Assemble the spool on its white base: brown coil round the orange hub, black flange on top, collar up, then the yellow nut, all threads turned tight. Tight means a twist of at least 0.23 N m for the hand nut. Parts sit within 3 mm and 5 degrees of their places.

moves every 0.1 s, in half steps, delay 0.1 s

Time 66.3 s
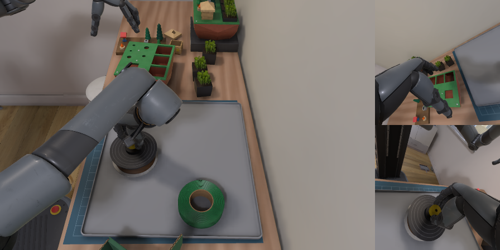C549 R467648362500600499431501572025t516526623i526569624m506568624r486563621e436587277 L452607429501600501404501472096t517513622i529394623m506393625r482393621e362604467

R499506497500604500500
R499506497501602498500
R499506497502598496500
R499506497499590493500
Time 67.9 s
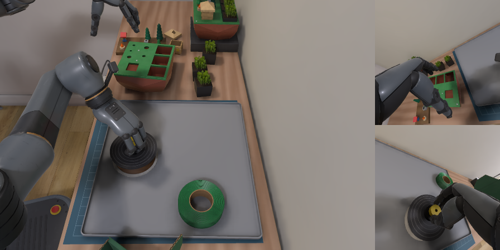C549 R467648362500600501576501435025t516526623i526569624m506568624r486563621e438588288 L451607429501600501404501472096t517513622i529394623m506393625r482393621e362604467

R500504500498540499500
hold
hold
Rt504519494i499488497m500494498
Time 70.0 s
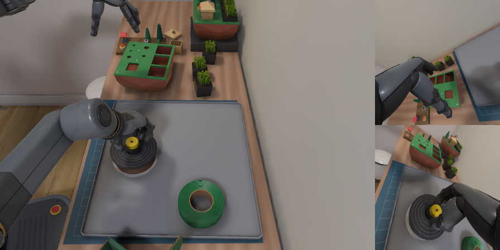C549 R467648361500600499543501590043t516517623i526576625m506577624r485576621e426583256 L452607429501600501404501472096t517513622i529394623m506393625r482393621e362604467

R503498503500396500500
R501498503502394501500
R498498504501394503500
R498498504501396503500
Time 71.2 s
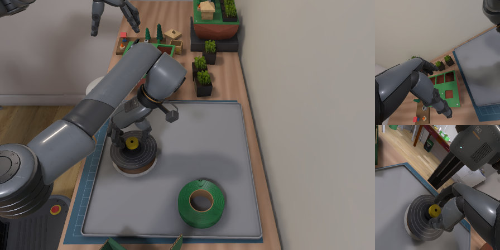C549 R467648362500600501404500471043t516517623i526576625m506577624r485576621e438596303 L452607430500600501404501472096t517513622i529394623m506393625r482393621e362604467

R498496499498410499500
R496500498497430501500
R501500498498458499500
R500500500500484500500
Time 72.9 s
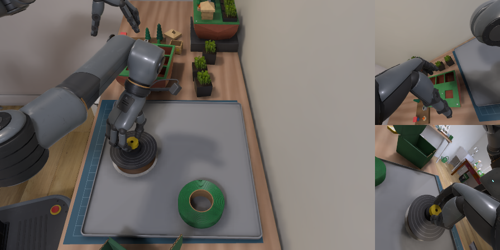C549 R467649362500600500435500424026t516527623i526569624m506569624r486565621e437586310 L452607430501600501404501472096t517513622i529394623m506393625r482393621e362604467

R500504500500600500500
R500504500500602500500
R499504497500602500500
R499504497500602500500
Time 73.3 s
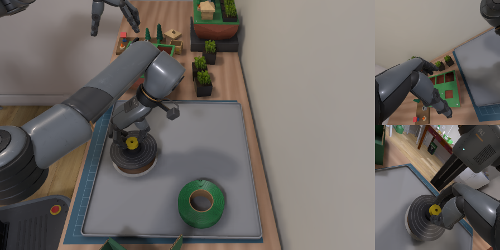C549 R467649362500600499401500484025t516527623i526569624m506569624r486564621e438589302 L452607429501600501404501472096t517513622i529394623m506393625r482393621e362604467

R500504500502604501500
R500502500502602501500
R498504499502602501500
R498504499500604500500
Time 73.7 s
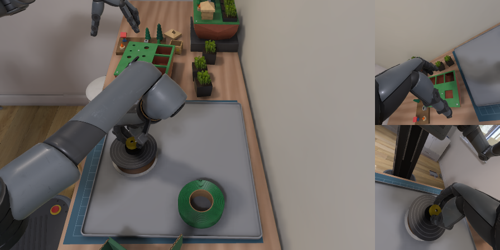C549 R468649362500600499417501556025t516527623i526569624m506569624r486564621e437589283 L452607429501600501404501472096t517513622i529394623m506393625r482393621e362604467

R500504500500604500500
R500504500501602498500
R501504498501602498500
R501506498501598498500
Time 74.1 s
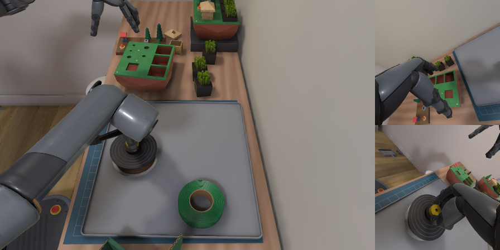C549 R467649362500600499479501598025t516527623i526569624m506568624r486564621e431583265 L451607429501600501404501472096t517513622i529394623m506393625r482393621e362604467

R499506497500592496500
R496506498498594495500
R497506501502606501500
R497506501504612502500
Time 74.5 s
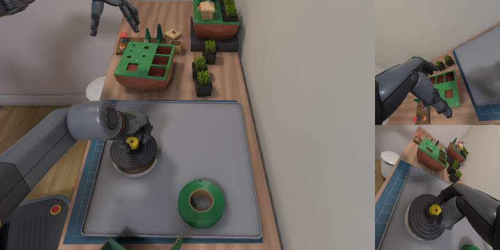C549 R467649361501600498548502588025t516527623i526569624m506569624r486564621e426577258 L451607430501600501404501472096t517513622i529394623m506393625r482393621e362604467

R499506502502608501500
R499506502498604499500t505523493m500494499
R499506502496602498500
R500506500496602498500
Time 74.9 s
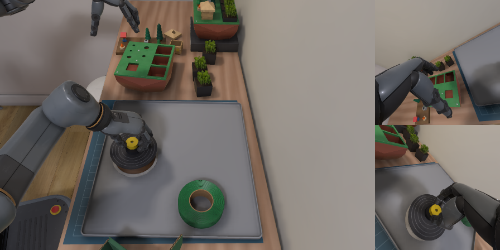C549 R467649362499600501597501525025t516527623i526569624m506569624r486564621e431583265 L451607429501600501404501472096t517513622i529394623m506393625r482393621e362604467

R502504501498602499500
R502504501498602499500
R502506501497602501500
R500504500497588501500
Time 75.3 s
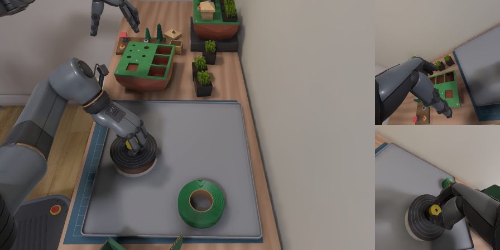C549 R467649362500600501588501452025t517526623i526569624m506568624r486564621e437588283 L451607429501600501404501472096t517513622i529394623m506393625r482393621e362604467

R500504500496568500500
R500504500497542501500
hold
R500504500500504500500
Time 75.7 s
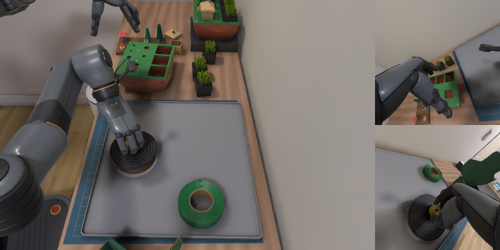C549 R467649362500600500553500415025t517527623i526569624m506568624r486564621e438592295 L452607430501600501404501472096t517513622i529394623m506393625r482393621e362604467

hold
hold
Rt504520494i499487497
Rt502508498i500495499m500498499
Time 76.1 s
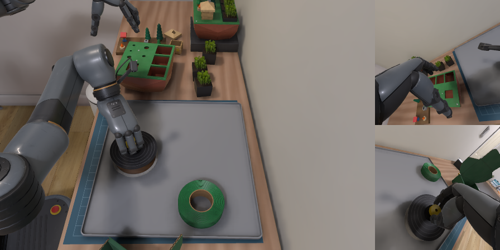C549 R467649362500600500551500414025t517527623i526569624m506568624r486564621e438593295 L451607429501600501404501472096t517513622i529394623m506393625r482393621e362604467

R501502498500498500500t500499500i500501500m500501500
R501498498500486500500m500501500r500501500
R500496500500470500500t500499500i500502500m500502500r500503500
R500496500500444500500t500499500i500502500m500503500r500504500
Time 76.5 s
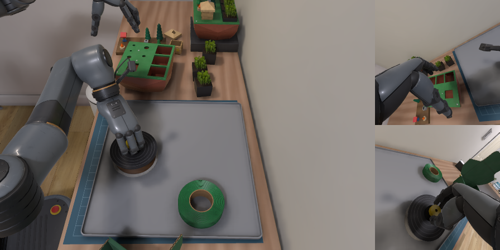C549 R467648362500600500557500418029t517524623i526571624m506570624r486564621e438592294 L452607430500600501404501472096t517513622i529394623m506393625r482393621e362604467

R501498498500418500500t500495500i500504500m500505500r499506500
R499498497500402500500t500493500i500505500m500505500r499511500
R497500497502398501500i500503500r499509500
R499500497502396501500
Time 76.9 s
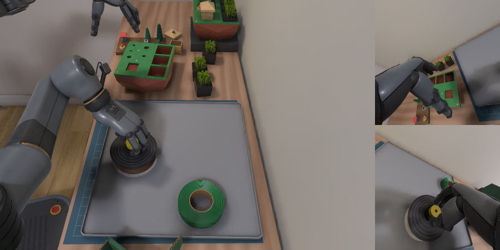C549 R467648362500600500594500466039t517519623i526576624m506575624r485574621e437589282 L452607429501600500404501472096t517513622i529394623m506393625r482393621e362604467

R500498500502396501500m500501500
R500500500502396501500
R501500498502396501500
R501498498502396501500
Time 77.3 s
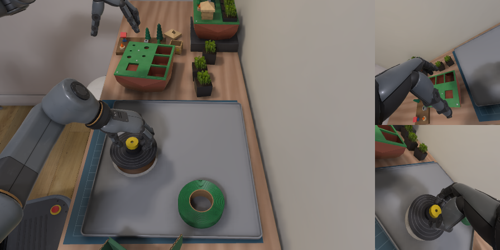C549 R467648362499600499591501542042t517517623i526576624m506576624r485577621e431588264 L452607429501600500404501472096t517513622i529394623m506393625r482393621e362604467

R501498498502396501500
R503498499504398502500
R506498501504400502500
R505496502503398499500
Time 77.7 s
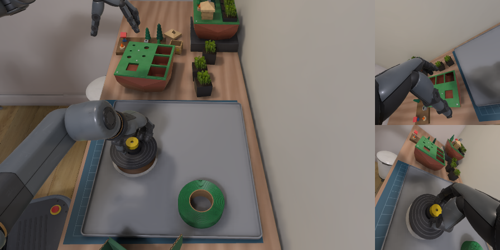C549 R467649361500600498536502593042t517517623i526576624m506576624r485577621e426584256 L452607429501600501404501472096t517513622i529394623m506393625r482393621e362604467

R503496503502396501500
R500498504501396503500
R498498504501396503500
R498498504501394503500
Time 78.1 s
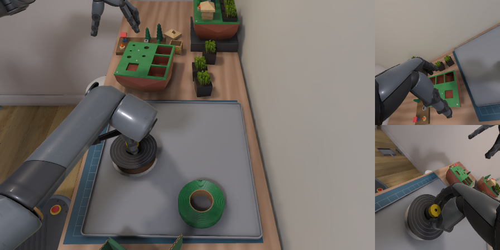C549 R468648361501600499462501592042t517517623i526576624m506576624r485577621e431589265 L452607429501600501404501472096t517513622i529394623m506393625r482393621e362604467

R498498504499396502500
R498498504499396502500
R497500501499396502500
R497500501498394499500
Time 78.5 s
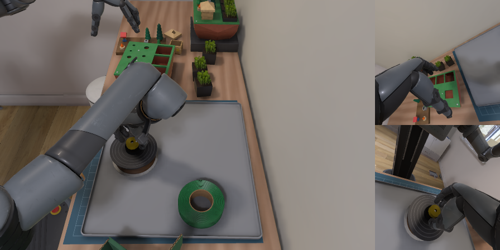C549 R468648362500600501408500539042t517517623i526576624m506576624r485577621e437595284 L452607429500600501404501472096t517513622i529394623m506393625r482393621e362604467

R497498501498394499500
R499498502497396501500
R497500501498396499500
R497498501498396499500
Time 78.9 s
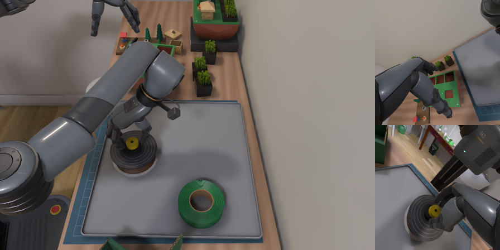C549 R467648362499600501407500463042t517517623i526576624m506576624r485577621e438596303 L452607429500600501404501472096t517513622i529394623m506393625r482393621e362604467

R498496499496408498500
R500498500498428499500
R501500498500456500500
R501500498500482500500
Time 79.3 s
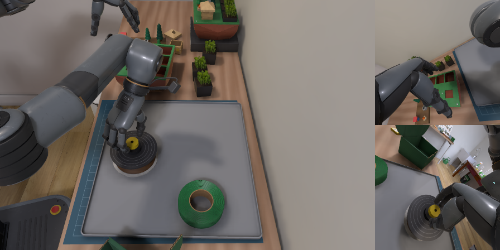C549 R467648363500600500446500416042t517517623i526576624m506576624r485577621e437586310 L451607430501600501404501472096t517513622i529394623m506393625r482393621e362604467

hold
hold
Rt500501500r500499500
Rt500506500i499494500m500494500r501493500
R500502500t500511500i499489500m500489500r501488500
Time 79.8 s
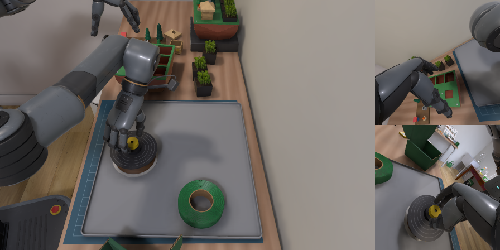C549 R467648362500600500449500414042t517517623i526576624m506576624r485577621e437585310 L452607429501600501404501472096t517513622i529394623m506393625r482393621e362604467

R500504500t500511500i499489500m500489500r501489500
Rt500501500i500499500m500501500r500496500
Rt501508498i500496498m500501499
R500504500500502500500t502519495i499491497m500498498
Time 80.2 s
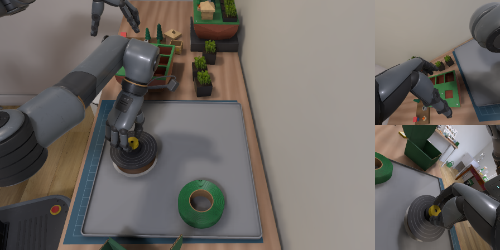C549 R467648362500600500449500414028t517524624i526569625m506569625r486565621e437585310 L452607429501600501404501472096t517513622i529394623m506393625r482393621e362604467

R500504500500518500500t502523493i499488496m500495498
R500502500500542500500t502521494
R498504499500568500500t503523493i499485496m500492498r500498500
R498504499500588500500t504522493
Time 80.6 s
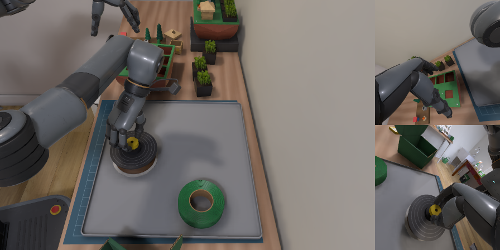C549 R467649362500600500437500423026t516527623i526569624m506569624r486566621e437586310 L452607430501600501404501472096t517513622i529394623m506393625r482393621e362604467

R500502500500600500500
R500504500500602500500m500494498
R498504499502604501500
R498502499502604501500
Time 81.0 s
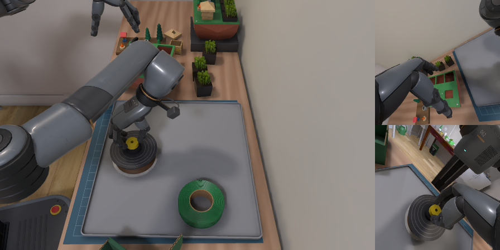C549 R467649362501600499402501481025t516527623i526569624m506568624r486564621e438589303 L452607429501600501404501472096t517513622i529394623m506393625r482393621e362604467

R498504499502604501500
R498504499500604500500
R498502499500602500500
R498504499502602501500
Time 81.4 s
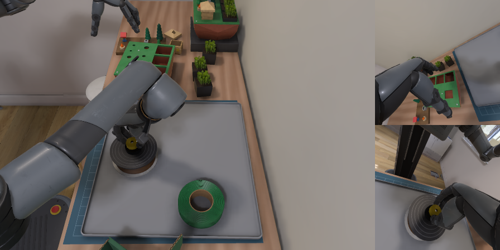C549 R467649362501600499416501554025t516526623i526569624m506568624r486564621e437589283 L452607429501600501404501472096t517513622i529394623m506393625r482393621e362604467

R500504500502604501500
R498504499500604500500
R498504499500602500500
R500504500501600498500t505523493m500494499
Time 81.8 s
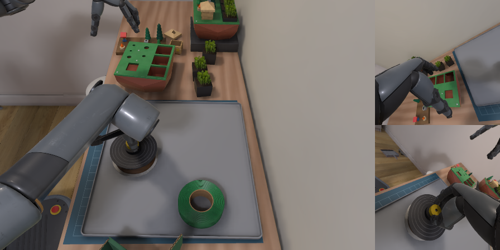C549 R467649362500600498477502597025t516527623i526569624m506568624r486564621e431584265 L451607429501600501404501472096t517513622i529394623m506393625r482393621e362604467

R499506497501594494500
R496506498500594496500
R496506500502606501500
R497504503504612502500
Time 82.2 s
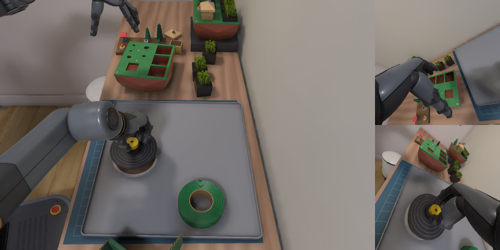C549 R467649361501600498547501588025t517527623i526569624m506568624r486564621e426578258 L451607430501600501404501472096t517513622i529394623m506393625r482393621e362604467

R498506504502608501500
R498506504500604500500
R499506502498602499500
R501506503498602499500
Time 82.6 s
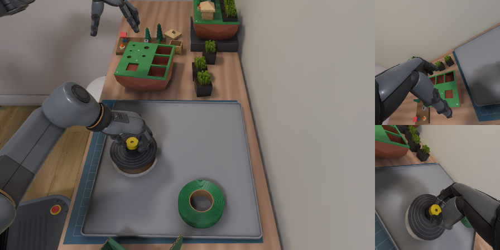C549 R467649362499600500596501528025t517527623i526569624m506568624r486564621e431583265 L451607429501600501404501472096t517513622i529394623m506393625r482393621e362604467

R501504503498604499500
R502504501498604499500
R502504501498602499500
R502504501497590501500
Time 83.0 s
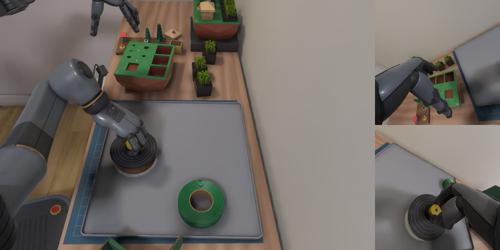C549 R467649362500600501589500454025t517527623i526569624m506568624r486564621e437588283 L451607429501600501404501472096t517513622i529394623m506393625r482393621e362604467

R502504501497572501500
R500504500498546499500
hold
hold
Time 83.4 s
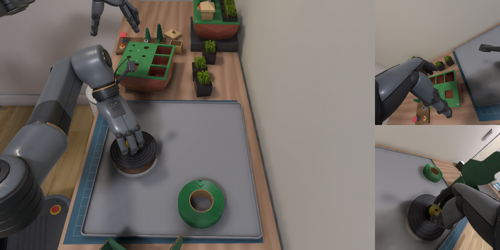C549 R467649362500600500553500415025t517527623i526569624m506568624r486564621e438593295 L451607430501600501404501472096t517513622i529394623m506393625r482393621e362604467

Rt504521494i499486497
R501504498499500502500t502509498i499494499m500497499
R501502498t500499500i500500499m500501500
R500500500500490500500i500501500r500501500
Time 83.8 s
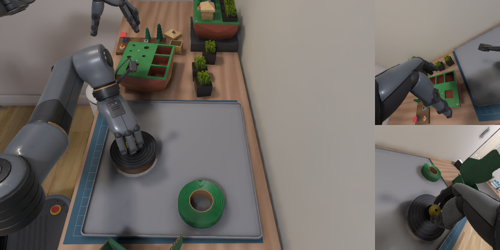C549 R467649362500600500552500415026t517526623i526569625m506568624r486564621e438593295 L451607429501600501404501472096t517513622i529394623m506393625r482393621e362604467

R500498500500472500500t500499500i500502500m500502500r500502500
R501498498502446501500t500499500i500502500m500502500r500503500
R501498498502420501500t500497500i500503500m500504500r500505500
R499500497500404500500t500492500i501506500m500506500r499511500
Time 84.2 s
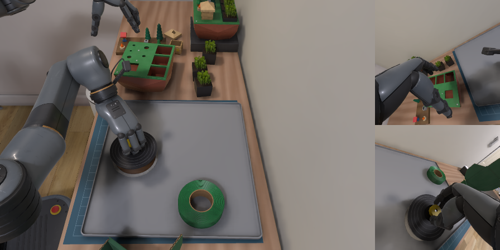C549 R467649362500600500569500427030t517524623i526572624m506570624r486566621e438592291 L452607430500600500404501472096t517513622i529394623m506393625r482393621e362604467

R499500497500398500500t500493500i500504500
R498500499502396501500t500496500
R500498500502396501500
R500498500502396501500
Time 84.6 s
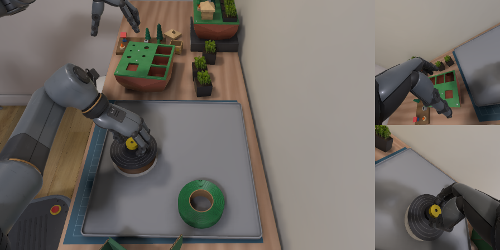C549 R467649362500600499600500492042t517517623i526577624m506576624r485577621e435589273 L452607429501600500404501472096t517513622i529394623m506393625r482393621e362604467

R500498500502396501500
R501498498504396502500
R501500498504396502500
R503498499504398502500
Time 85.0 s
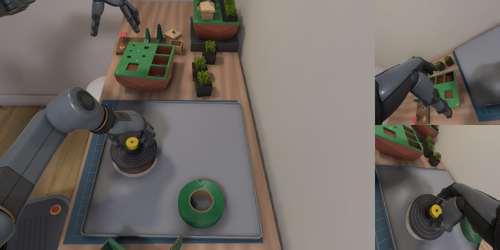C549 R467649362499600498576502565043t517517623i526577624m506576624r485577621e428587258 L452607429501600501404501472096t517513622i529394623m506393625r482393621e362604467

R506496501504400502500
R505496502502398501500
R503496503503396499500
R500498504502396501500
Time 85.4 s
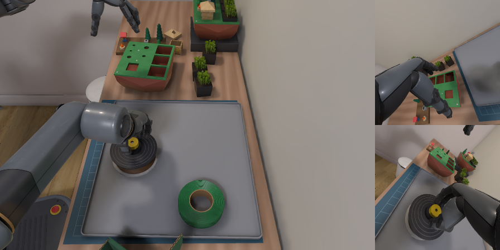C549 R467649361500600498511502599043t517517623i526577624m506576624r485577621e428584259 L452607429501600501404501472096t517513622i529394623m506393625r482393621e362604467

R498498504501396503500
R498498504501396503500
R498498504501396503500
R498498504499394502500
